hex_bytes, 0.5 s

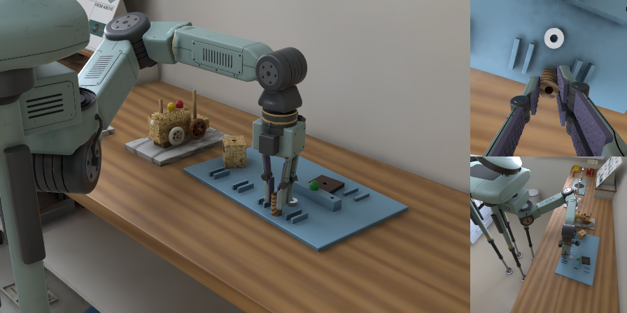R 82 581 1123, 0 100 0, 84 0 -54, 19. Base. Camera 632, 0 41 91, 100 -1 0

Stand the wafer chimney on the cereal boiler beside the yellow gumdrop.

80F7CA6A9800800800DD0800800800
